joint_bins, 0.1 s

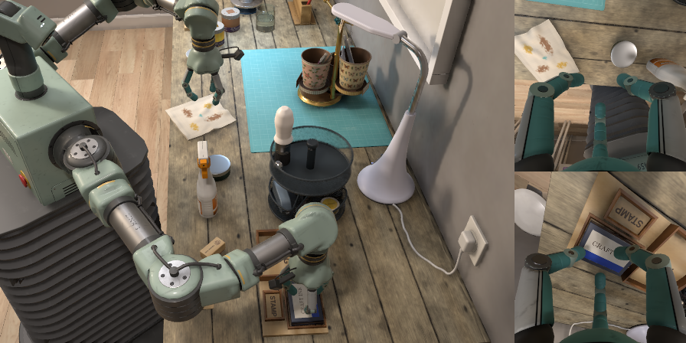R joints 101 100 -98 93 -129 114 83, 279 -648 70, 0 0 -100, 61 79 0, 46, tips 0 -32 145, 26 15 145, -26 15 145. L joints 114 1 -93 84 -102 110 -43, 444 -79 226, 0 0 -100, 0 -100 0, 53, tips 0 35 147, 30 -17 147, -30 -17 147. Torso joints 242. Base. Camera -225 -1062 1065, 47 55 -69, 76 -65 0

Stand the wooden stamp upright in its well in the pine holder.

128 128 129 129 127 129 129 94 128 124 129 133 131 130 123 131 130 128 129 128 129 128 128 128 97 128 128 128 128 128 128 128 128 128 128 131 137 125
